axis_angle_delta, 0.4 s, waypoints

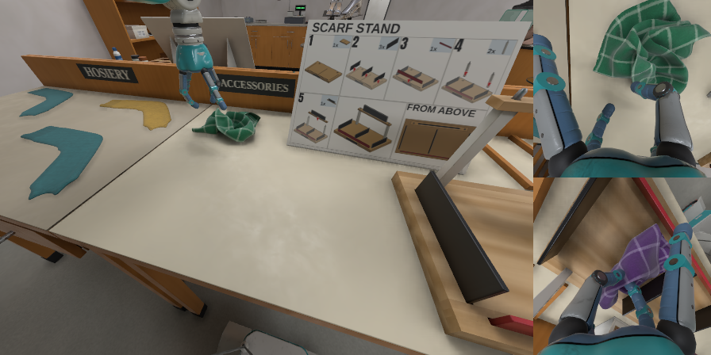R 362 -517 114, 0 -1 -100, -3 100 -1, 0, tips 0 -3 122, 84 0 118, 0 9 122, -75 0 122. L 586 323 101, -1 -1 -100, 87 -48 0, 36, tips 0 25 123, 97 0 108, 0 -25 123, -94 0 111. Base. Head 16 43. Camera 156 23 278, 70 20 -68, 28 -96 0

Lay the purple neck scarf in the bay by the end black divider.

right position: 0.4 -5.0 -5.2; rotation: -0.25 -0.96 -0.11 0.9; gripper: 0.0; thumb: 0.0 2.9 -2.7; index: 0.1 0.0 0.0; middle: 0.0 -3.9 -3.9; ring: 0.0 0.0 0.0
left position: 0.0 0.0 0.0; gripper: 3.6; thumb: 0.0 0.0 0.0; index: 0.1 0.0 -0.1; middle: 0.0 0.0 0.0; ring: -0.3 0.0 -0.3
base: 0.0 0.0 0.0
head: -0.2 -0.1
